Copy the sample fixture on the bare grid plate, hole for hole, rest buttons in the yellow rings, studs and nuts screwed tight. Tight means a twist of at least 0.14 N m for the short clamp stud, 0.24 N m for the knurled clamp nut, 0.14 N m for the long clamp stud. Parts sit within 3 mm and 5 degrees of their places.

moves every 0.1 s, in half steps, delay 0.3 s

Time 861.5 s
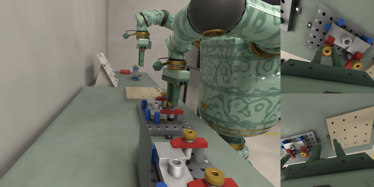C515 R502524477500600499491501600040e533457541 L531552406499600499465500594029e533483335

L502492499
hold
L500498500
hold
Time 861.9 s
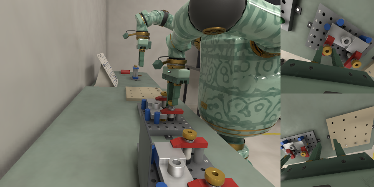C515 R502524477500600499491501600040e533457541 L531550406499600500465500594029e533482335

hold
L502502499
L502504499
L502506499
L501508502
L501510502500502500500
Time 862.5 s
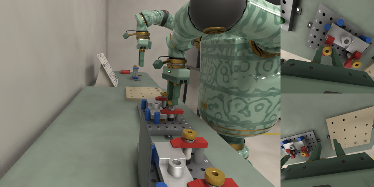C515 R502524477500600499491501600040e533457541 L531551406499600500465500594029e533482335

L500508500
L501504502502500499500
hold
hold
